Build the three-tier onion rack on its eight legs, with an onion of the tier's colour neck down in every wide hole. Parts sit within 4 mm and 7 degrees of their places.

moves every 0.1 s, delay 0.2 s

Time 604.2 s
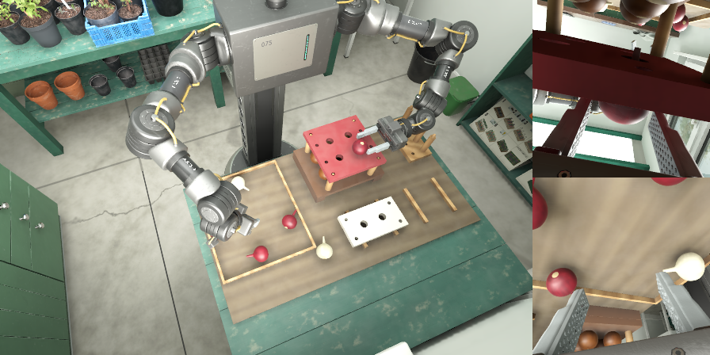C562 R484734344525586544413500550068e429651363 L578716401408507463537498407058e660683484

R548512498499499500500 L525497518501502480500
R548520498 L523502517501503479462
R543525498 L522505516502503479500e500477512
R535527498 L522505516502503480500
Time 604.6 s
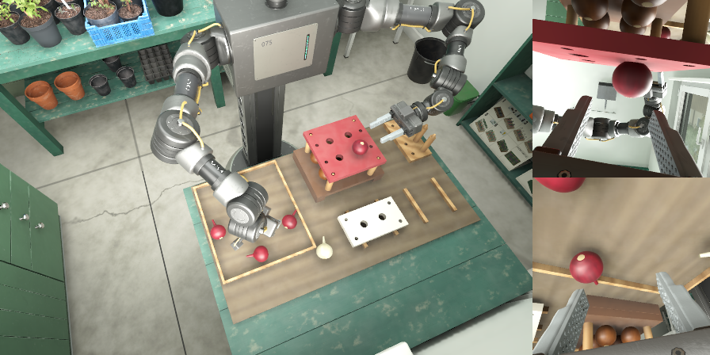C562 R501737343525587544413500549068e443654361 L588712408412530464534490407058e662671495

R524522499 L522504517502503480500
R515515500 L522504517502504479500
R507506500 L523504517502504479500
R502502500 L523504517503505480500
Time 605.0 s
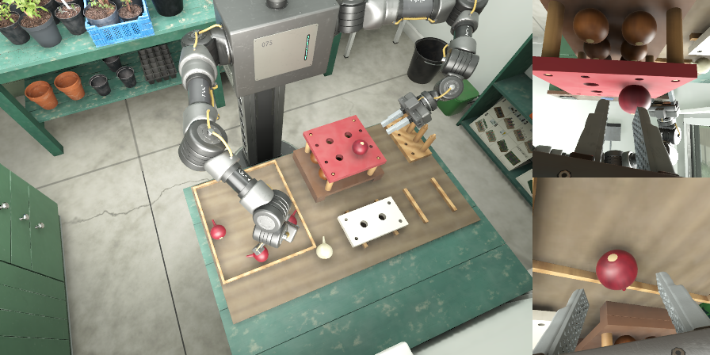C562 R514746342524587544413500549068e458662361 L597714414422554468527484405020e662664500

L524504517503505480500
L524503517504505480500
L524503517504505480500
L524503517504506480500e497482494
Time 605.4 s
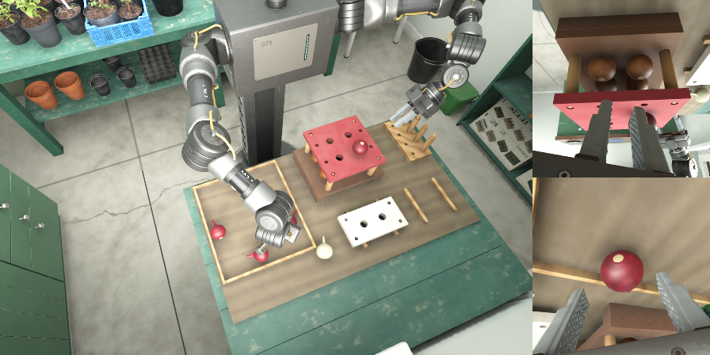C562 R515747342525587543413500549068e460663361 L607716421438575475516481403020e662658502

L524503517504507480500e497482493
L524502517505507480500e497482492
L524502517505506481500e497486492
L525503517506506481500e496484490
